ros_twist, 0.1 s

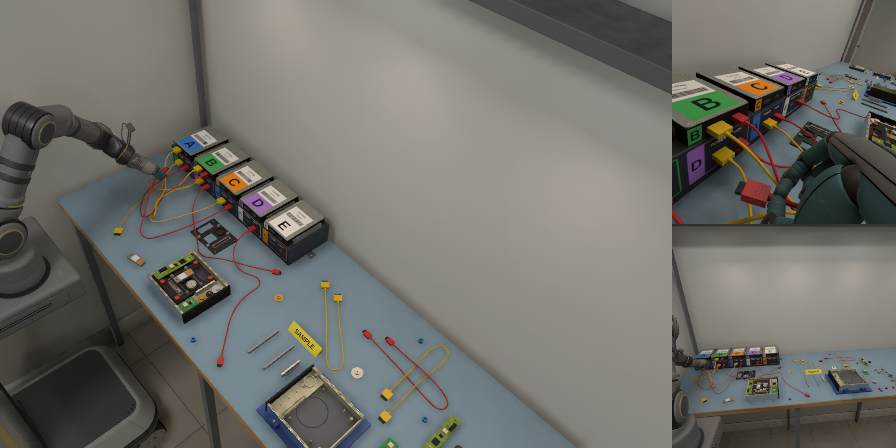R 534 101 86, 52 6 -85, 14 -99 1, 0, tips 16 30 91, 16 42 92, 6 37 55. Base. Camera -31 -1082 1203, 54 44 -72, 71 -70 10

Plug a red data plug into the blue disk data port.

twist: {linear: {x: 0.109, y: 0.049, z: -0.019}, angular: {x: 0.00, y: 0.00, z: 0.00}}
gripper: {position: 0.000}
thumb: {thumb_x: 0.010, thumb_y: 0.008, thumb_z: 0.000}
index: {index_x: 0.000, index_y: 0.000, index_z: 0.000}
middle: {middle_x: 0.000, middle_y: 0.000, middle_z: 0.000}
cmd_vel: {linear: {x: 0.000, y: 0.000}, angular: {z: 0.00}}
